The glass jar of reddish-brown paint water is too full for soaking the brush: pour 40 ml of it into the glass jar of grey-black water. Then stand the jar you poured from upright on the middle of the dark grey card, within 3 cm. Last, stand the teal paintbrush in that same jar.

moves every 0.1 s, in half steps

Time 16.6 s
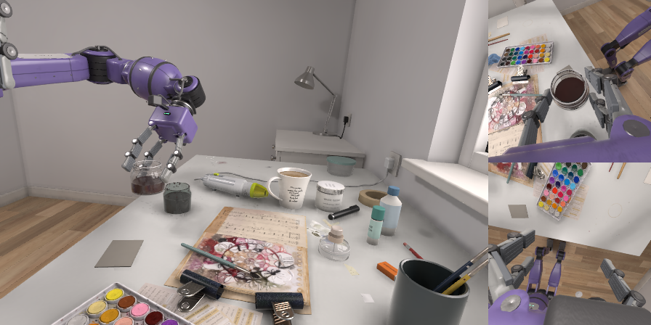C514 R435501299500600500488500401128e383457235 L450546391475571434407500536070e389486466

L480536417498532500500
L481544423500530500500e558526458
L485548431500526500500
L488552445500520500500
L490554464500514500500
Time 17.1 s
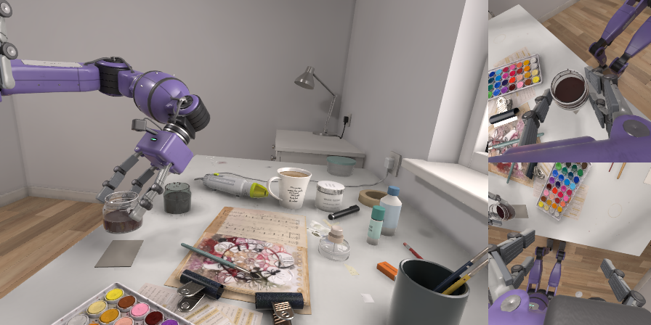C514 R435501299500600500488500401128e383457235 L445558372458571443419500559070e404495455

L493548480500508500500
L496542490
L500530496
L500520500
L500512500
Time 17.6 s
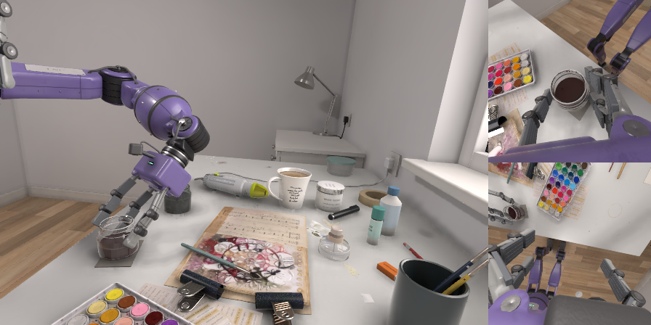C514 R435501299500600500488500401128e383457235 L444569369456571445422500562070e407500452

L500506500
hold
hold
L500504500500502498526
hold
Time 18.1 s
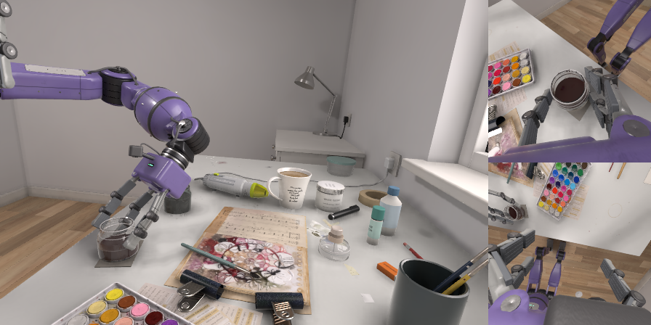C514 R434501299500600500488500401128e383457235 L444569368456571445422500562070e408500452

hold
hold
hold
hold
L500498500
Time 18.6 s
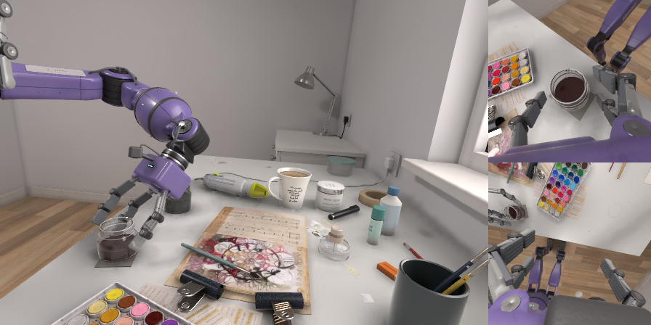C514 R435501299500600500488500401128e383457235 L444570368456571445422500563096e408500452

hold
L502496502
L504492504
L508484510
L513474515
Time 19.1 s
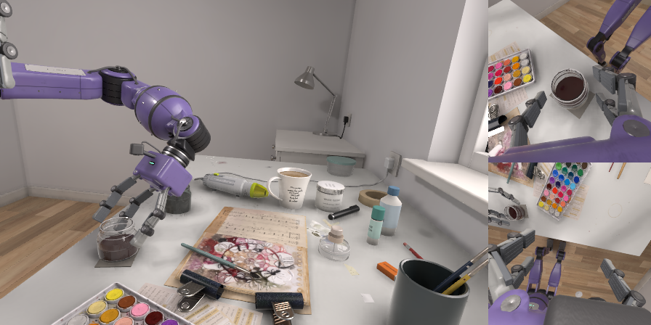C514 R435501299500600500488500401128e383457235 L445568370456571445422500563096e407500453

L519460521e498480502
L523446527e500474500
L527438527500504496500e498472500
L529436521501510488500
L532442511501518480500
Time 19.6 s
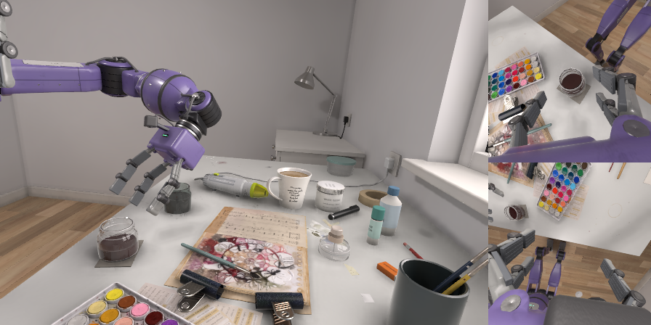C514 R434501299500600500488500401128e383457235 L451553376457573446424504565096e407493453

L536448502501526472500
L538456492501534466460
L541464486504540462460
L541474484504544460460
L541484484506546460460
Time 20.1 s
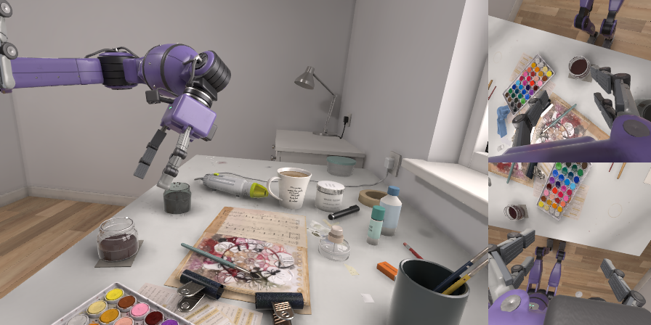C514 R434501299500600500488500401128e383457235 L462542374467586461454522586081e412489446

L541492484508548462461e526486463
L541500482510548464500e524488463
L541510482511548466500e524494463
L541520484513550471500e524494459
L541530484515550473500
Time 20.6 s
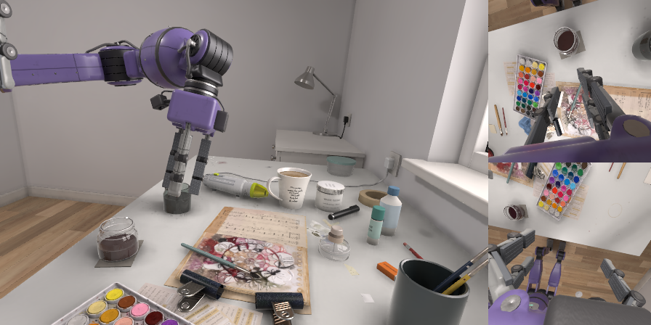C514 R434501299500600500488500401128e383457235 L473543370483597481506520598042e419487435

L543534482515550473500
L537542486515548477500
L533538487513540481500
L524532491511530486500
L514522495508520490500
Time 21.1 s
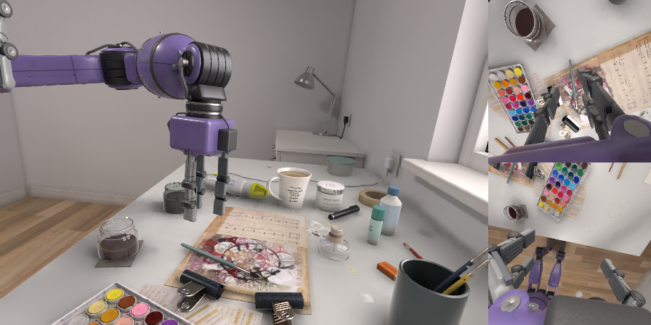C514 R435501299500600500488500401128e383457235 L483552366498600498547503588042e424489426

L508512498504510494500
L502504498502504498500
hold
hold
hold
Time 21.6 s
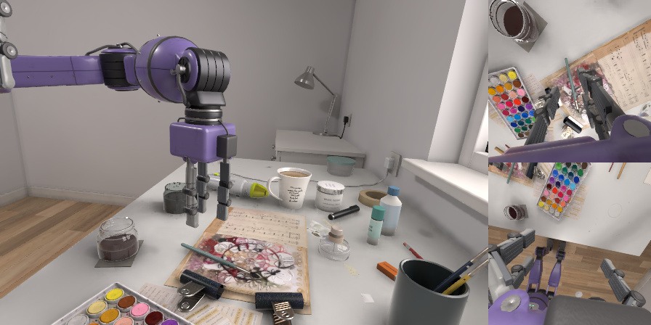C514 R435501299500600500488500401128e383457235 L484554366500600500551500586042e424489425

L502512500498500500484
L504526500
L504546500500498500500
L504560500
L502564500
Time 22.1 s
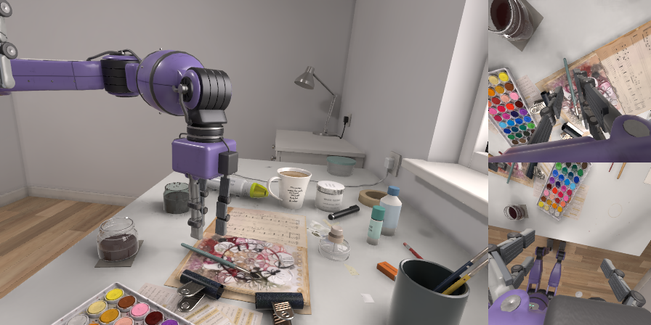C514 R434501299500600500488500401128e383457235 L485563366500600500550500586026e425494425

L502556500
L502542500
L500530502
L500518500
L500512500
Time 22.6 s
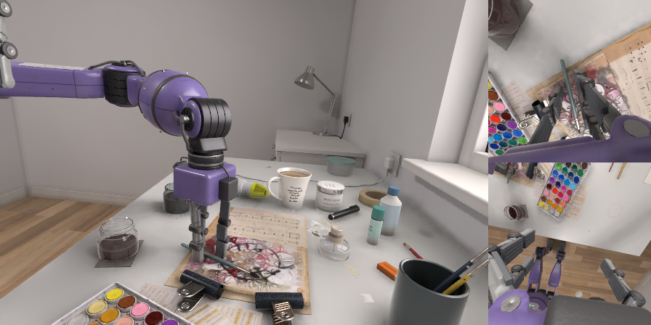C514 R434501299500600500488500401128e383457235 L485573366500600500550500586026e425499424

L500510500500500500490
L500510500500500500490
L500510500498500500490
hold
hold
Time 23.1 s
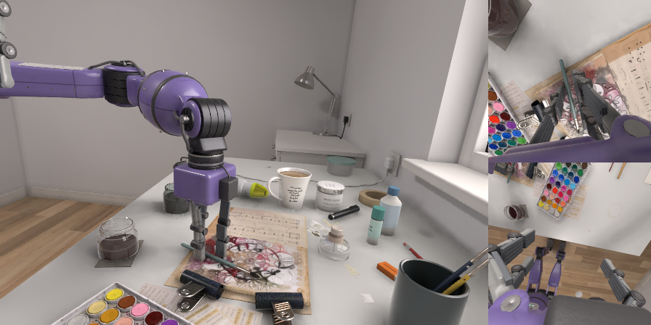C514 R434501299500600500488500401128e383457235 L485573366500600500550500586017e425499424

L496510496498500500483
hold
hold
hold
hold
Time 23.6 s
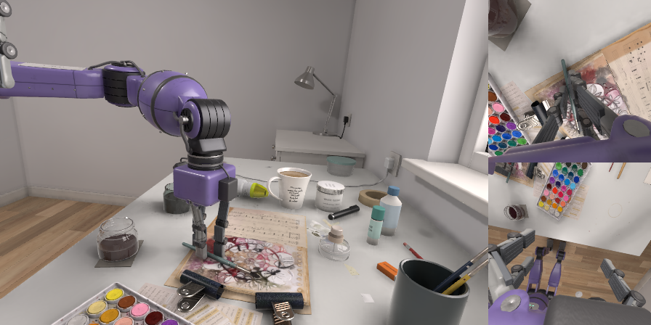C514 R434501299500600500488500401128e383457235 L485573366501600500551500586007e425499425

hold
hold
hold
hold
L498500498
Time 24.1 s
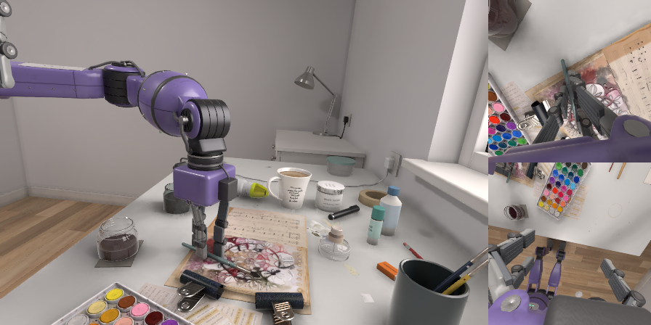C514 R434501299500600500488500401128e383457235 L485574366501600500551500586007e425499425

L498492498
L498476500500498500500
L496458500498496502500e498474504
L490448498496492504500
L480444495494486508500
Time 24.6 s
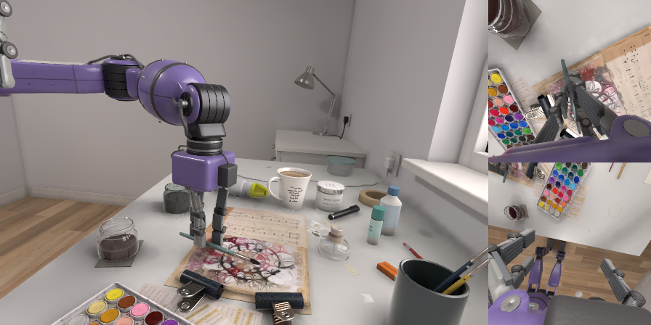C514 R434501299500600500488500401128e383456235 L484567366500600498548502587007e424495426

L470444493489478514500
L462446492485470515500
L452452490485464519500
L448456490483460523500
L446460488483458525500
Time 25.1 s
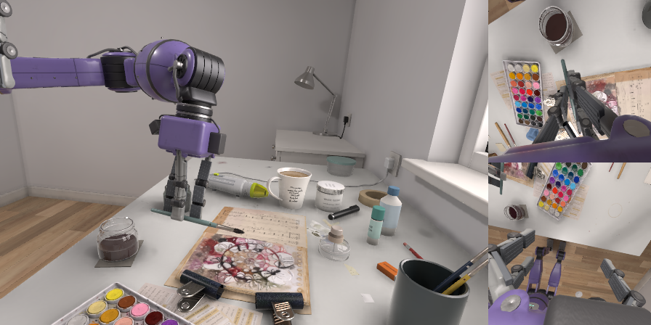C514 R434501299500600500488500401128e383457235 L474553363489598485523517596007e421490433

L446462488485458527500
L446464490487460529500
L446466490487462531500e483492527
L446468488487462533500e481494529
L446470488489462534500e479498531
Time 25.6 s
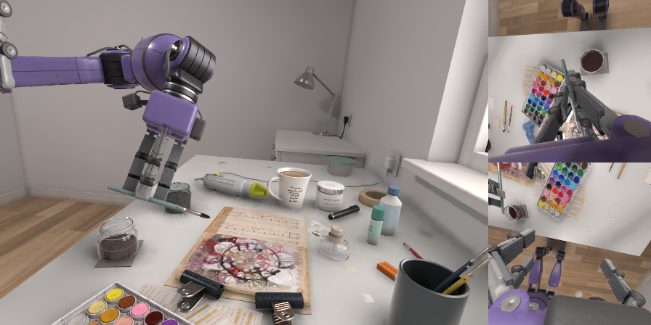C514 R434501299500600500488500401128e383457235 L458542360472589463475530592007e415489442

L446474488490464536500e479500529
L446474488492464538500e479496527
L446478490492466540500
L448480490494468540500
L450482490494470540500
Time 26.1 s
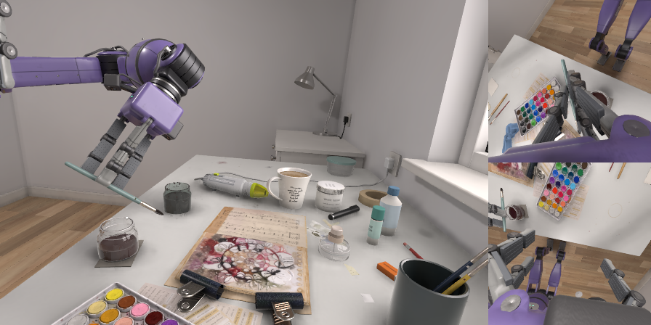C514 R434501299500600500488500401128e383457235 L445536357460575448441522577007e409488450

L450484488496472538500
L458486490497478532500
L468490495497484526500
L478494497499488520500
L486498497499492512500
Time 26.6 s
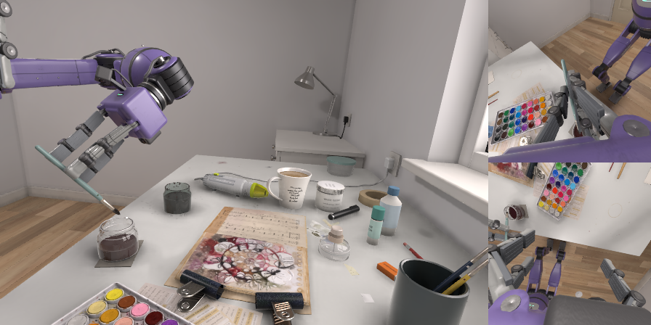C514 R435501299500600500488500401128e383457235 L433532354452560436421502561007e404489455

hold
hold
hold
L502506500
L502516502
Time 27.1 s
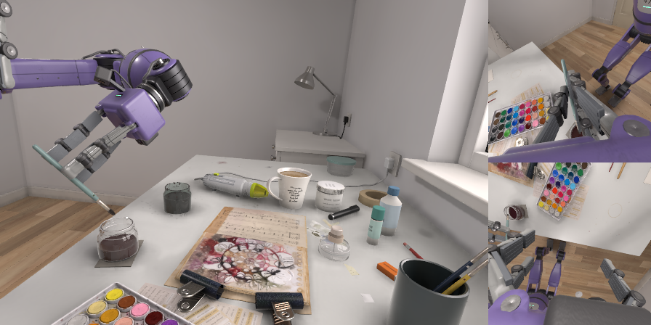C514 R434501299500600500488500401128e383457235 L433532354452559435420501560007e404490455

L504530506500500502500
L508540508
L510546510e504512498
L510546510e504506496
L508542510e502510498
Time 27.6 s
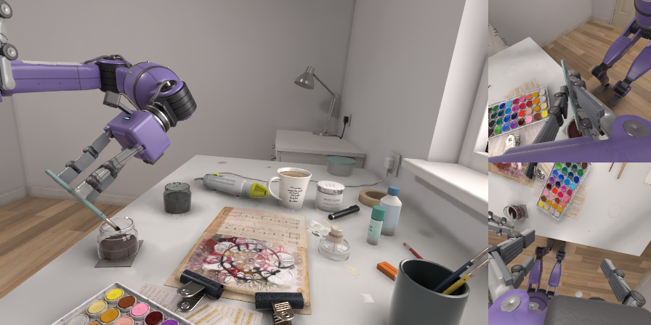C514 R435501299500600500488500401128e383457235 L435543356451558435420500560007e405493455

L508536510e502512498
L506532510e502514500
L506522506
L502514504
L500506502
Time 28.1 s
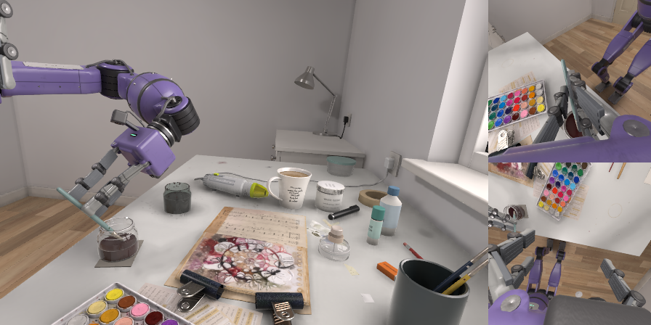C514 R435501299500600500488500401128e383457235 L436550359451558435420500560007e405496455

hold
L502502500
hold
L500500500
L498498500500500500523
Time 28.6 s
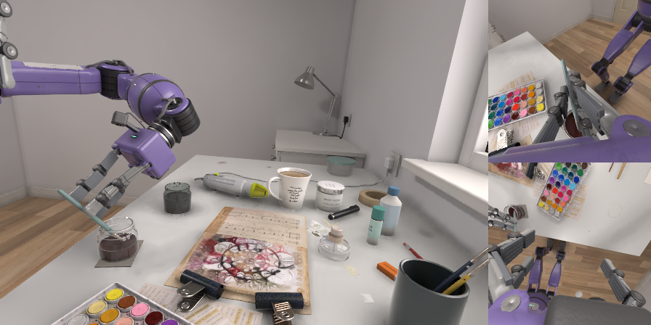C514 R435501299500600500488500401128e383457235 L436551359451558435420500560007e405496455

hold
hold
hold
hold
hold
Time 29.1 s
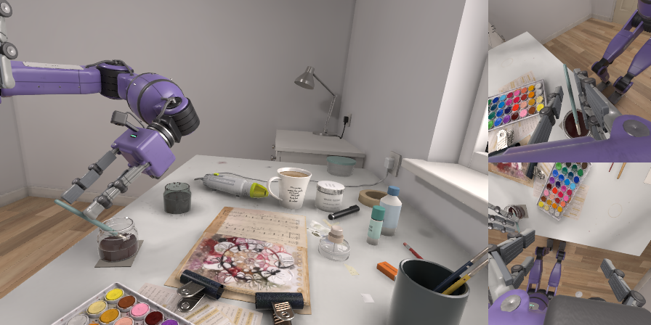C514 R435501299500600500488500401128e383457235 L436550359451558435420500560029e405496455

L502500500
L504498504
L506492508
L511484515
L517476523500500500540
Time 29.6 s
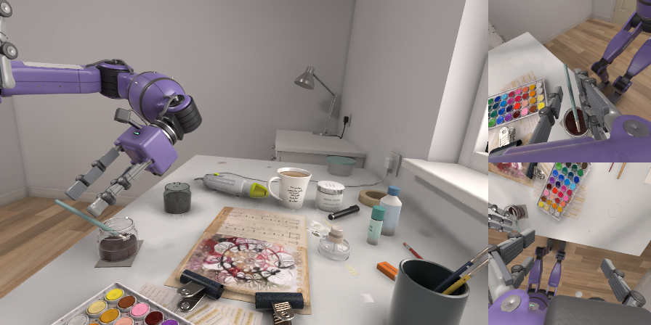C514 R434501299500600500488500401128e383457235 L437548360451558435420500560030e405495455

L525466531500500500540
L528458537500500500540
L532450541500500500540
L532446543500500500540
L530450539500502500540
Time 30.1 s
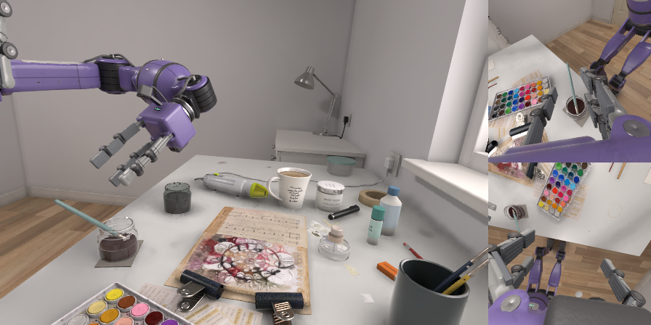C514 R435501299500600500488500401128e383457235 L445536371452558435420500560062e404492456

L525458531500502500540
L517470521500500500540
L509482514502500500540
L506492506502500500540e500490498
L502498500500500500500
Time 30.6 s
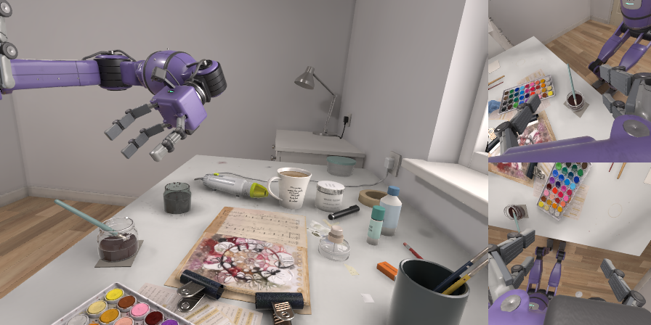C514 R434501299500600500488500401128e383457235 L449529376451559436420500560125e404489455

hold
hold
hold
hold
hold
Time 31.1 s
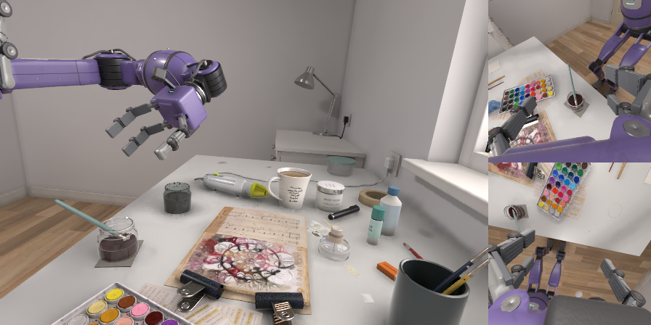C514 R434501299500600500488500401128e383457235 L449529376451559435420500560128e404489455

hold
hold
hold
hold
hold
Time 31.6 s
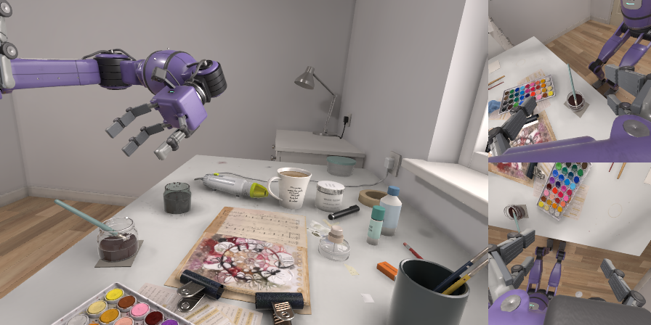C514 R435501299500600500488500401128e383457235 L449529376451559435420500560128e404489455

hold
hold
hold
hold
hold
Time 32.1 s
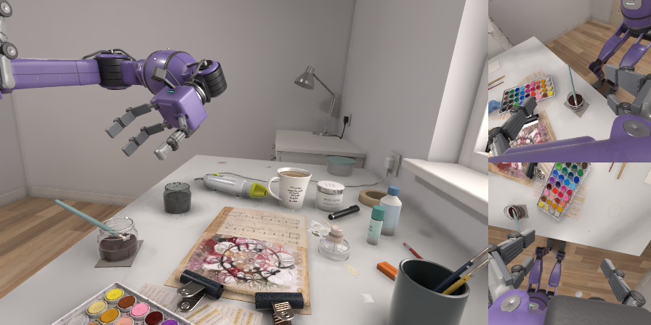C514 R435501299500600500488500401128e383457235 L449529376451559435420500560128e404489455

done
